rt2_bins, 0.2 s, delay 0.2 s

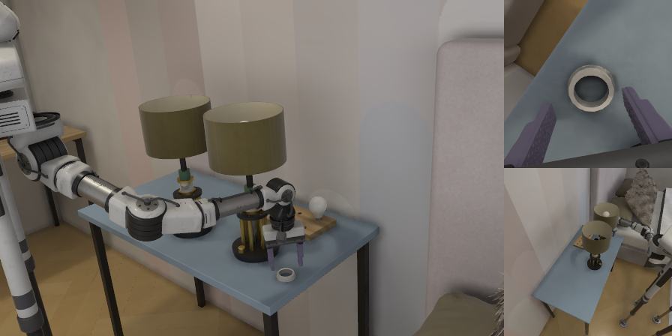R 793 -287 41, 2 0 -100, -95 32 -2, 70. Base. Camera 219 -1377 802, 39 85 -35, 89 -44 -8

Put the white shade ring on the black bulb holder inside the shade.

0 124 126 116 125 131 128 93 128 128 128
